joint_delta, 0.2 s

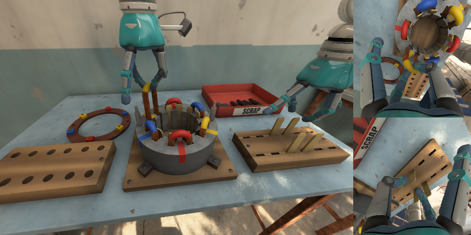R joints 65 67 -73 107 -97 78 47, 434 -308 949, 0 -1 -100, -99 -12 0, 25, tips 0 -19 123, 96 0 109, 0 19 123, -94 0 110. L joints 94 34 -88 93 -83 77 -36, 447 63 1018, 1 1 -100, -39 -92 -1, 7, tips 0 10 122, 76 0 121, 0 -11 123, -75 0 122. Torso joints 518. Base. Head 0 36. Camera 164 0 1128, 81 0 -58, 0 -100 0

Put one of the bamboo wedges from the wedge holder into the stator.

R500500500500500500500499t500500500i500500500m500500500r498500498 L480490487496477481504493t500488492i500500500m500520488r500500500 B500500500
